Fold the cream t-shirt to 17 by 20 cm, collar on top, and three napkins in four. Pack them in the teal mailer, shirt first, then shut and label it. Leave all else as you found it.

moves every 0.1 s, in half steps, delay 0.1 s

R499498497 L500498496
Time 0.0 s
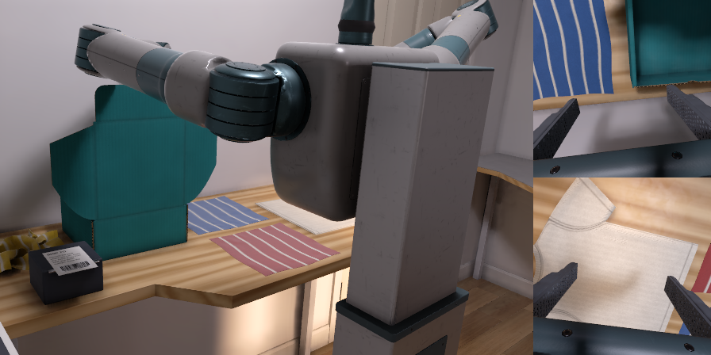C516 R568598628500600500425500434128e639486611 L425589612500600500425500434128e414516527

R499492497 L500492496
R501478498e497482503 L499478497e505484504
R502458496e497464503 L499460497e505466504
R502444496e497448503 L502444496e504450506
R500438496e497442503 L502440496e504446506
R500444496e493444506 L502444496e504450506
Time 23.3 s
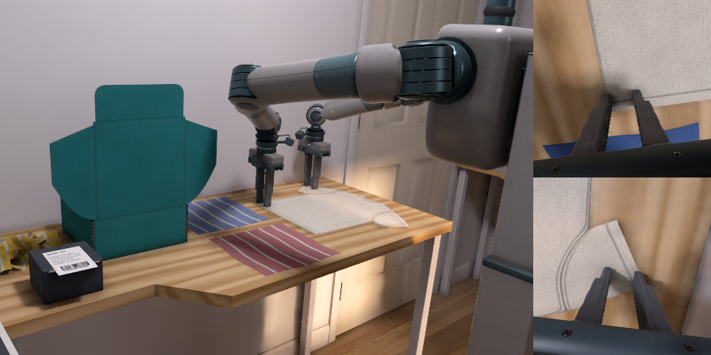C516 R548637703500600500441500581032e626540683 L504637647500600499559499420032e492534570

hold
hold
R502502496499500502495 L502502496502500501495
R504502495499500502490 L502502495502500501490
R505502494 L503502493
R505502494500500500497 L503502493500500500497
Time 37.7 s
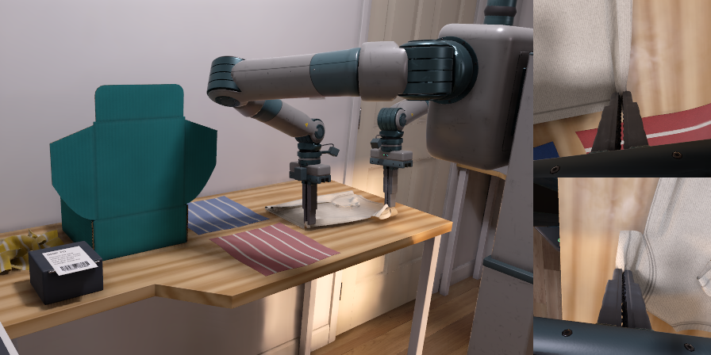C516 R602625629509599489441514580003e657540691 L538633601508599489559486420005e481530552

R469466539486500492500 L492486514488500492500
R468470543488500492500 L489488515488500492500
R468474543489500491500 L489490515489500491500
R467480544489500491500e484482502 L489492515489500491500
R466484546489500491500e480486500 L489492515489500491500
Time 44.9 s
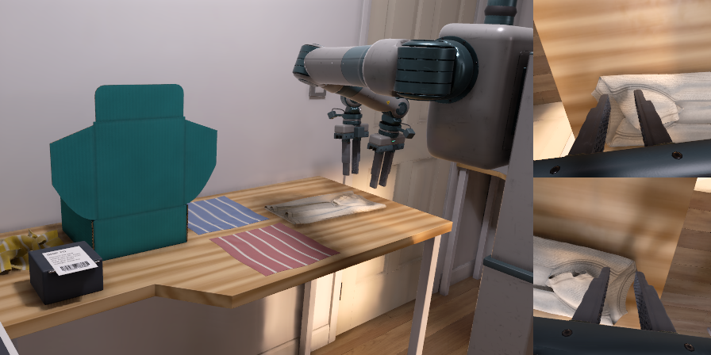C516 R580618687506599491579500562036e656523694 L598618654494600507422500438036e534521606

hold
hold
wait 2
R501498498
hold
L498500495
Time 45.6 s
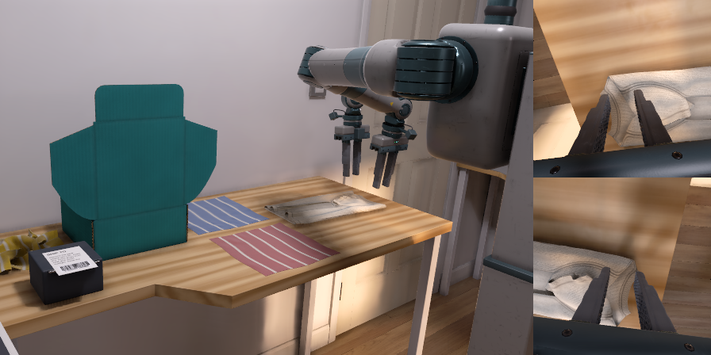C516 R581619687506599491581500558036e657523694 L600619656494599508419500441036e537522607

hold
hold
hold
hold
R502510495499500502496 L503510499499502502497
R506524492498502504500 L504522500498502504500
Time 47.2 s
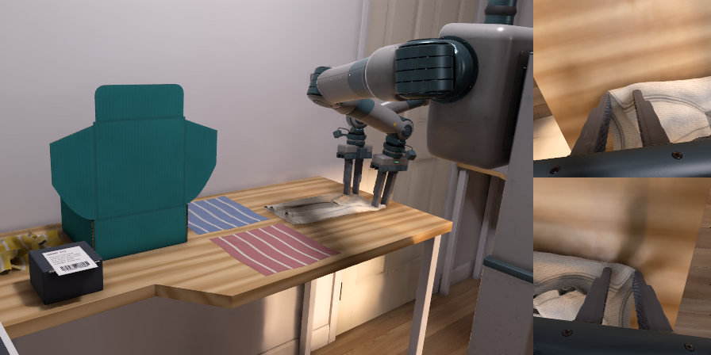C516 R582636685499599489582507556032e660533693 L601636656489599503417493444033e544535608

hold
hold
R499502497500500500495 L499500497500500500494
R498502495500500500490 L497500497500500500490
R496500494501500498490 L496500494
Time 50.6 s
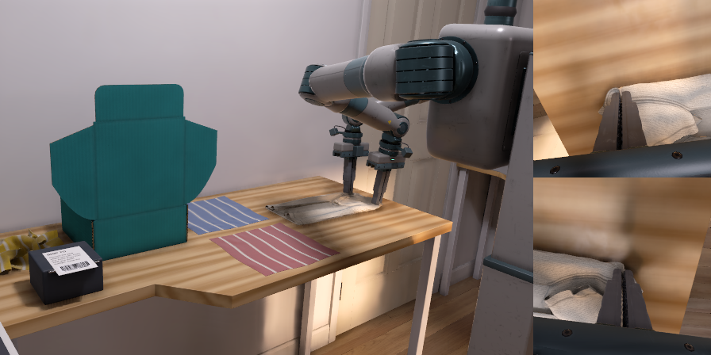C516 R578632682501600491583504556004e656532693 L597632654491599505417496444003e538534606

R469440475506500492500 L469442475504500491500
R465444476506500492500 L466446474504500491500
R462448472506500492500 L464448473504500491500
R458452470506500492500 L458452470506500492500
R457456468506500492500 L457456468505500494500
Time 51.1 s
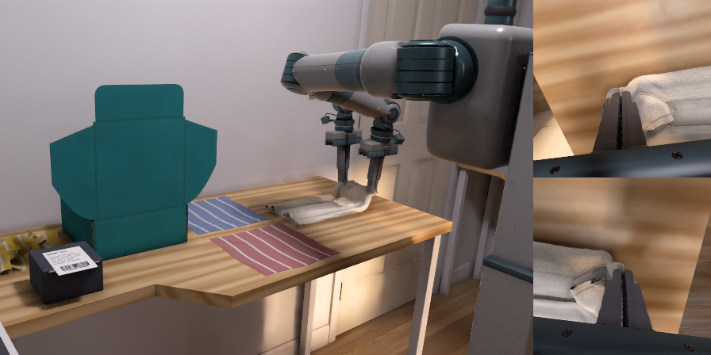C516 R572621678507600495583497556004e647525692 L591621649497600509417503444003e525526601

R454460466506500492500 L454460466505500494500
R452462465506500492500 L453462464503500493500
R451468463506500492500 L451468463504500491500
R449470462506500492500 L449472462504500491500
R447474461506500492500 L449476462504500491500
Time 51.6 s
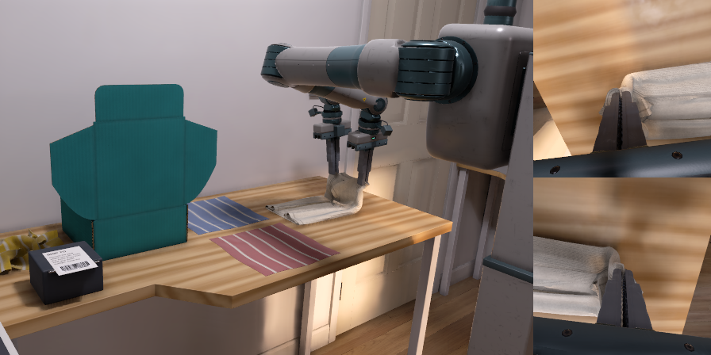C516 R562614671513599498583490555004e634521689 L581613643503599513417509444003e512521593

R447478461506498492500 L447478461505500494500
R447484461505500494500e423492466 L445484460505500494500
R445488460505500494500 L445488460505500494500
R445492460505500494500 L445492460503500493500
R445496460506500492500 L445496460503500493500
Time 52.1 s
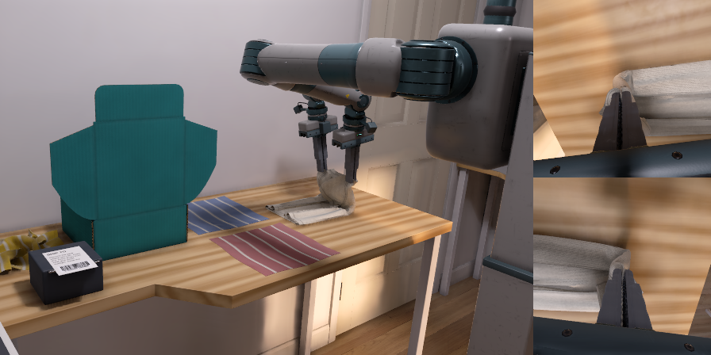C516 R551610664518598502582484555004e620519683 L570610635508598517418516445003e499519581

R445502460506500492500 L445502460504500491500
R445506460508500492500 L445506460504500491500
R445510460507500494500 L447512461506500492500e449508423
R447514461507500494500 L449514462506500492500e456510426
R451520463505500494500 L451520463506500492500
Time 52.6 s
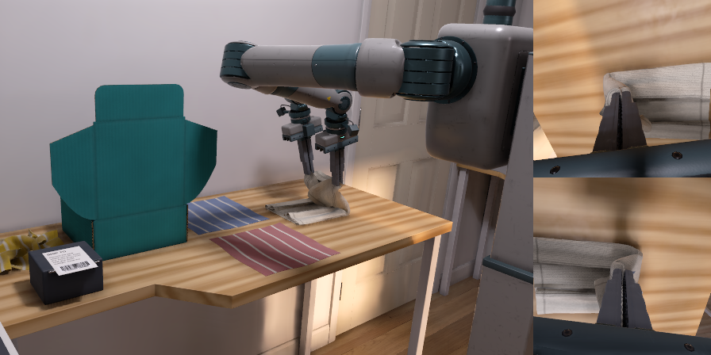C516 R540611656524597506581477554004e604520673 L559611628514597520419522446003e487521566

R452526465505498494500 L450526465506500492500
R454530466508498492500 L453532468506500492500
R456534467508500492500 L455536469506500492500
R461540469508500492500 L461540469506500492500
R464546473508500492500 L464544473506500492500
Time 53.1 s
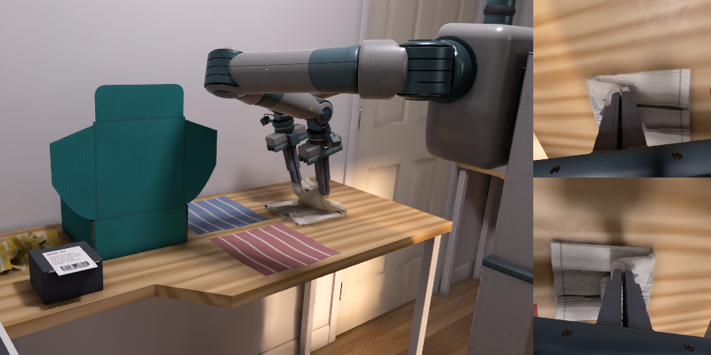C516 R530617649529595509579470553004e591525661 L549617621519595524421529447003e480525550

R470550478508500492500 L469552475506500492500
R473552481506500492500 L473554481506500492500
R482546487505500494500 L481548485506500492500
R489536491504498495500 L487536490
R496522494 L494522493503500497500
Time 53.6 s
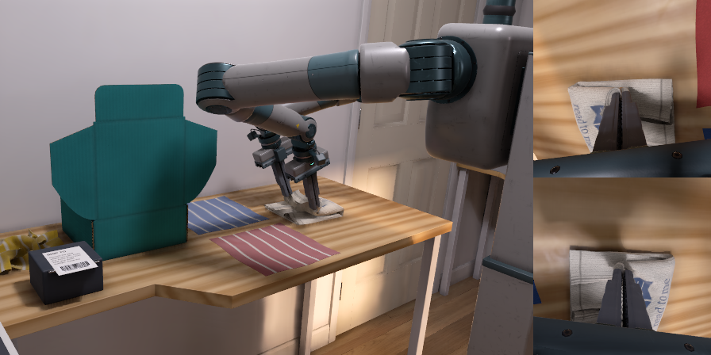C516 R523627645535593513577464552004e580534646 L543627617525593527423536448003e476532538

hold
R503504499502500501500
R504500500 L504500500
hold
hold
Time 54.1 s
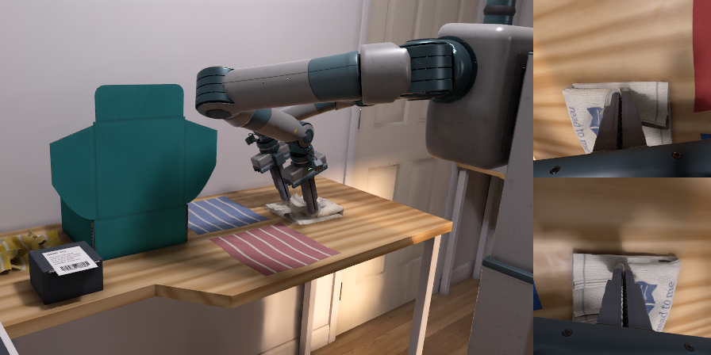C516 R523630645535592514577463552004e579537642 L542629616526592528423537448003e476534536

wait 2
R504498500 L505498502
hold
L505498502
hold
R504498500
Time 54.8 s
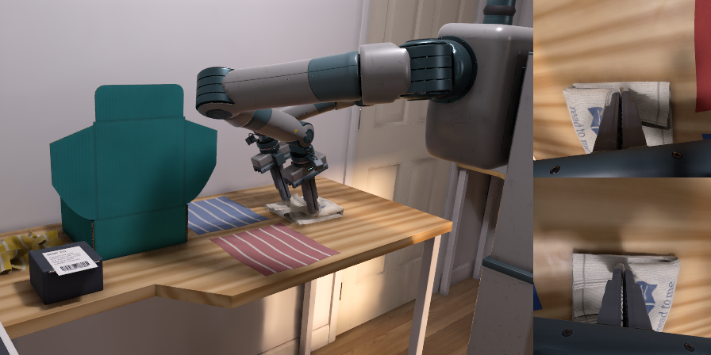C516 R523630645535592514577462552004e579537642 L542629617526592528423537448003e476535536

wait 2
R507498503 L507498503
R512498508 L511498505
R517498512 L516498509
R520498513498500499500 L518498513
R521498516 L521498516e506498525
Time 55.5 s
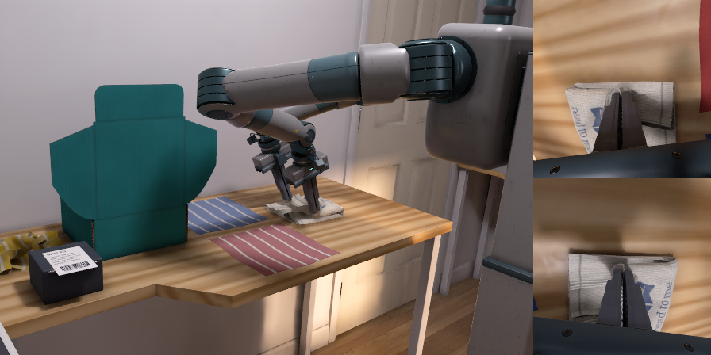C516 R524630646535592514577463552004e580536644 L543629618526592528423537448003e477535537

R520498513 L521498516
R518498513 L518498514
R516498509 L514498508
R510496507 L509498504
hold
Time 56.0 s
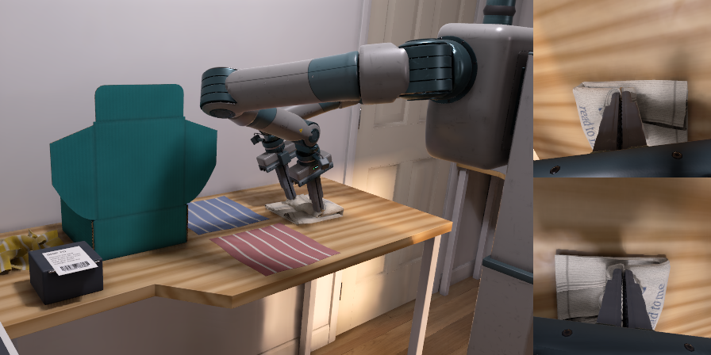C516 R527630649536592514577463552004e582536648 L547629620526592528423537448003e478535542

hold
hold
R504496500 L504496500
R506486501 L505484502499500502500
R509472504498500504500 L509470504498500504500
R516456509497500507500 L516456509495500506500
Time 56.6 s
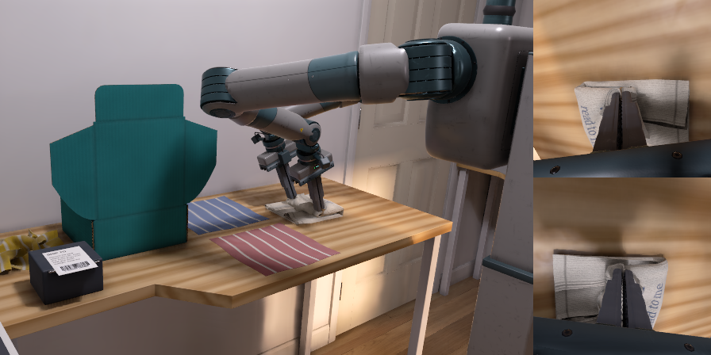C516 R528629649536592514577463552004e583535649 L547628621525593528423537448003e478535542

R524446515494500508500 L525448513494500508500
R531444518493500510500 L530444520493500510500
R536444523491500509500 L536446523492500512500
R540448524491500511500 L538450523492500512500
R541450525490500513500 L542452523490500513500
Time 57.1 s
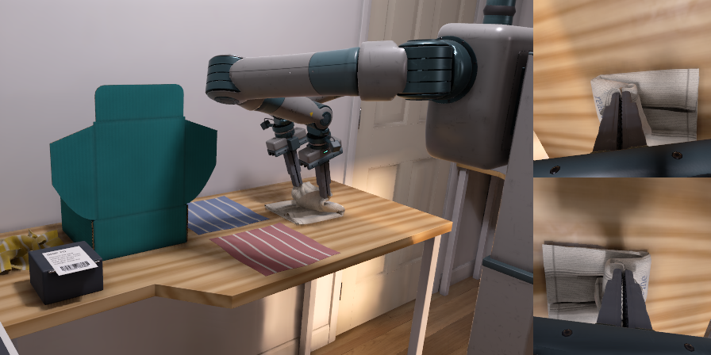C516 R532619653530595510579470554004e591527660 L552618624519595524421530447003e480528551

R545454527490500513500 L545456527490500513500
R548458530490502513500 L549460528490500513500
R550466531490502513500 L550466531492500514500e553462587
R552472532490500513500 L552472532492500514500
R553482533492500512500 L553482533492500514500
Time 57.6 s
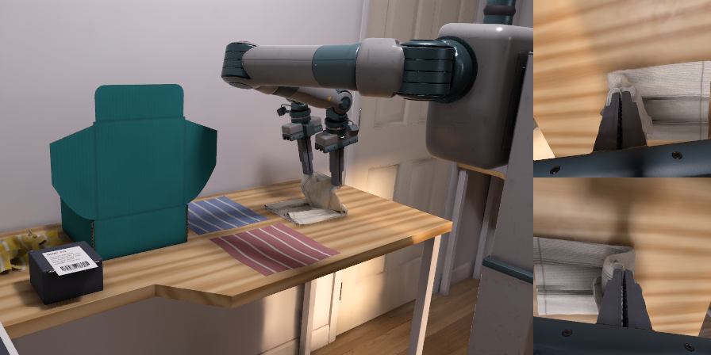C516 R541611658520598504581481555004e605520674 L560610630511598518419519445003e488521567

R555492533492500512500 L555492533492500514500
R555500533492500512500 L557500534492500512500
R553506533493500510500 L555506533493500510500
R547510527494500508500 L547510527494500508500
R533510519496500505500 L533510519
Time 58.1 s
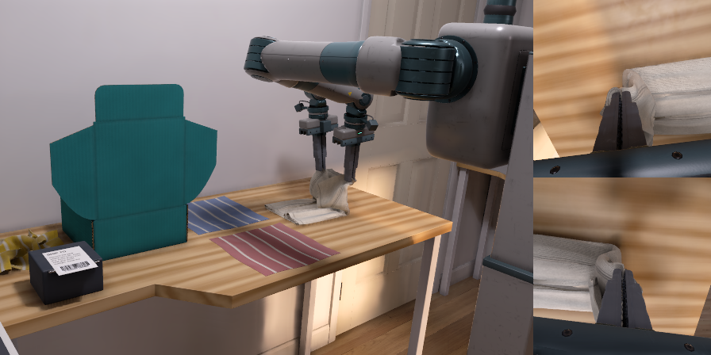C516 R552610666512599499583491556004e622519684 L571610637502599512417509444003e501517583

R504508500500500500500 L503506499502500501500
R475502482503500493500 L476502480505500494500
R454500466508500488500 L454500466509500489500
R445500460510500487500 L445500460508500486500
R445504460510500487500 L445506460508500486500
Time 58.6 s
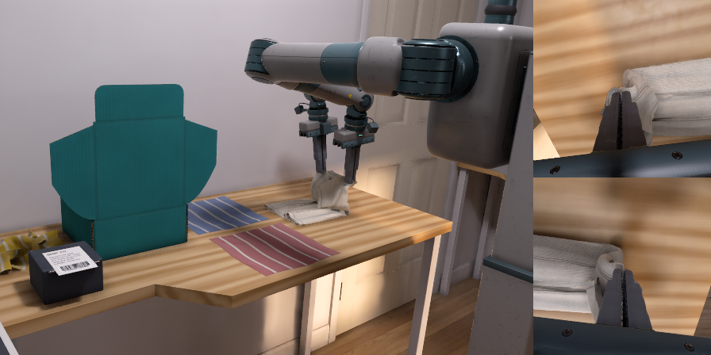C516 R550611665515599499582488556004e622521684 L570611636504599514418512444003e501519583

R451510463510500487500 L451512463508500486500
R452520465509500489500 L453520464508500486500
R454526466510500487500 L454526466508500486500
R456530467512500488500 L454532466510500487500
R456534467510498487500 L456536467510500487500e456532417
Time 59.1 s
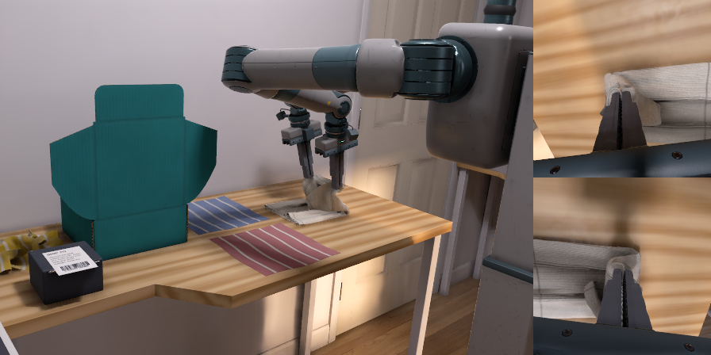C516 R540615658524597505581477554004e604523673 L559615629514597520419523445003e488523566

R457538468509498489500 L457538468510500487500
R460540471509500489500 L460540471508500488500
R466544474509500491500 L464544473508500488500
R469546477509500491500 L467548476507500490500
R476542480508500492500 L475544482506500492500
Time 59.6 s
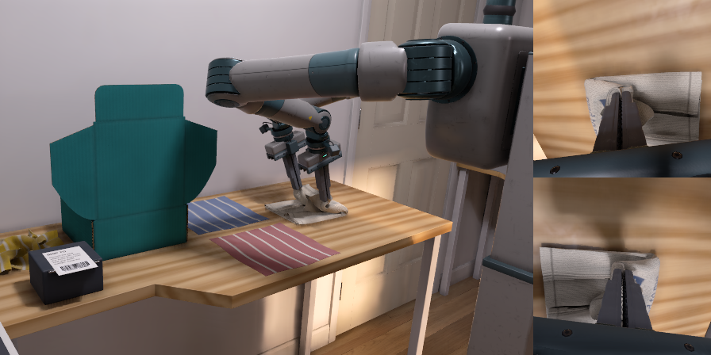C516 R531623652533594511578466553004e590530659 L550623623523594526422533447003e480530550

R484534486 L484534486505500494500
R492520492 L492520492
hold
hold
R502498501500500500500
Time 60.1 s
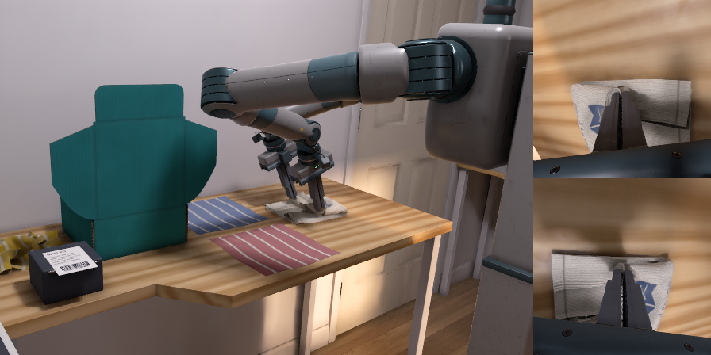C516 R528629649535592514577463552004e583535650 L547629621526592528423537448003e478535543

R503498499
R503498499
hold
R503498499501500498511 L501498498500500500511
R499498497 L497498497
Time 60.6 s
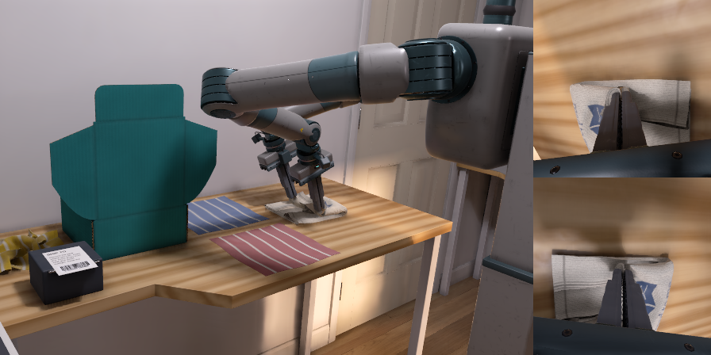C516 R528629649536592514577463552004e583535649 L547629621526592528423537448003e478535543

R494498493500500500514 L494498495500500500518
R489498491 L489496491
R486496487500500500506 L488496488500500500506
R484496486 L486496487
R482498486499500502500 L482498486
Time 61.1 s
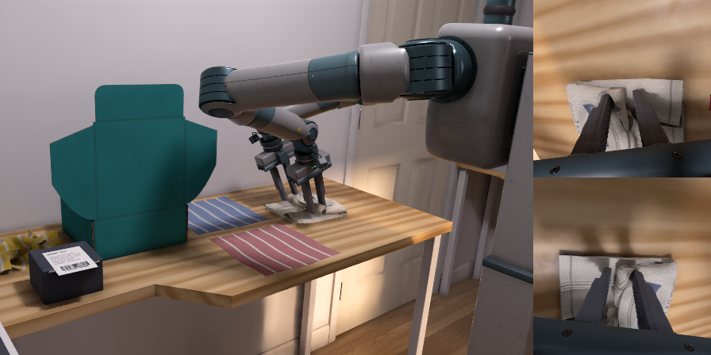C516 R526629648536592514577462552032e581536646 L545629620526592528423538448032e477535540

R478500481 L477500483498500504500
R474500480498500505500 L472500479498500505500
R469500475497500507500 L469500475494500508500e492482488
R468496475493500510500 L466498474494500508500e493476490
R466494474493500510500 L464496473493500510500e493476490
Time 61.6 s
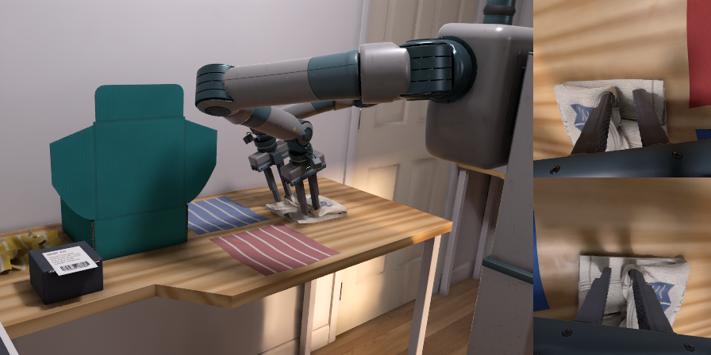C516 R520629644534593512578465552032e578537641 L539629616524593527422535447032e476533536

R466490474492498512500 L463490475493500510500
R464486473492498512500 L464488473492502512500
R469476471494500513496 L468478468491500511496
R480464467494500517500 L479468460487498514500
R491456457495498522500 L491464446484496517500
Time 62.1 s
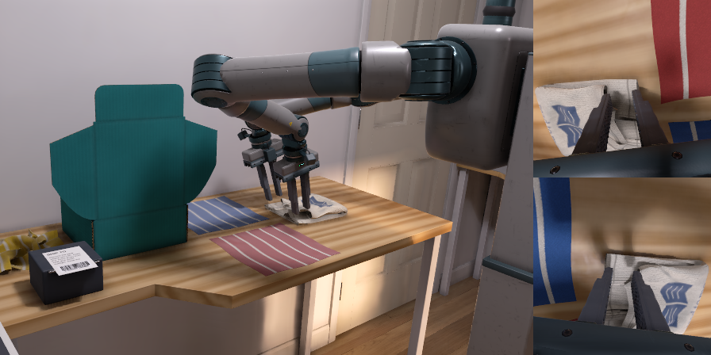C516 R512627639527596508580474554028e576537638 L532627610517596522420526446028e474528534

R497458442494496528500e533456567 L503464425480494520500
R502468426492494527500 L517474409478494519500
R506484417491492525500 L525486400477494516500
R507498416490492522500 L533496396479496513500
R508506418491492520500 L538502396480496511500e505504513
